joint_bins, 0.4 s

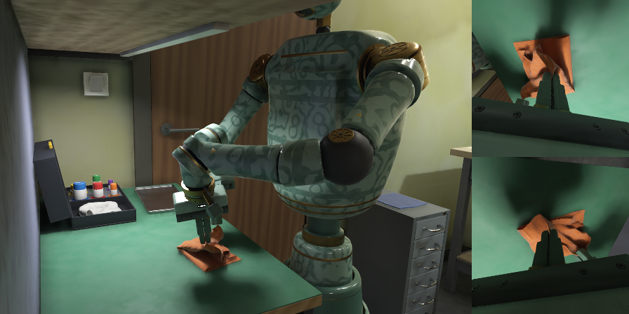R joints 31 23 -55 117 74 -105 85, 356 -19 65, 10 38 -92, -24 91 35, 1. L joints 64 24 -79 88 109 -97 -19, 425 56 61, -23 -24 -95, 94 -31 -15, 2. Torso joints 362. Base. Camera 764 761 404, -50 -84 -19, -86 50 3

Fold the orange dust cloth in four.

127 120 121 132 113 119 152 0 131 126 128 121 136 118 108 0 128 128 128 128
